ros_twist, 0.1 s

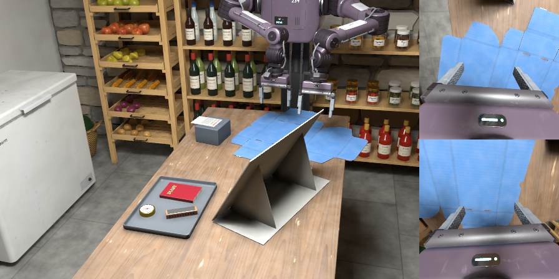R 503 43 964, 0 0 -100, -3 -100 0, 109. L 620 237 983, 28 0 -96, -2 -100 0, 110. Base. Camera 2254 529 1694, -81 -37 -45, -39 92 -6

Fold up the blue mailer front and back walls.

right_twist: {linear: {x: 0.008, y: 0.000, z: -0.121}, angular: {x: 0.00, y: 0.00, z: 0.00}}
right_gripper: {position: 0.070}
left_twist: {linear: {x: 0.133, y: -0.031, z: -0.066}, angular: {x: -0.04, y: -0.23, z: 0.01}}
left_gripper: {position: 0.070}
cmd_vel: {linear: {x: 0.000, y: 0.000}, angular: {z: 0.00}}
